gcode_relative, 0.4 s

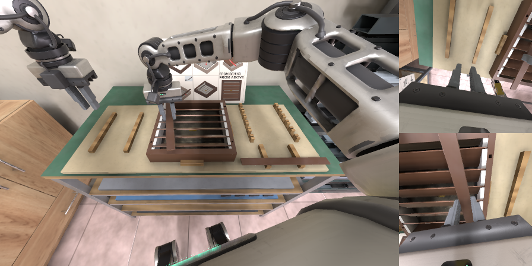R 507 -25 113, -1 0 -100, 11 99 0, 25. L 522 194 200, 0 0 -100, -29 -96 0, 20. Base. Head -17 49. Camera 115 -23 442, 63 -19 -75, -29 -96 0

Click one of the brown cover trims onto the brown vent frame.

T1 G91 G1 X22.4 Y40.3 Z-13.7 A-0.1 B0.0 C-8.6 S0.0
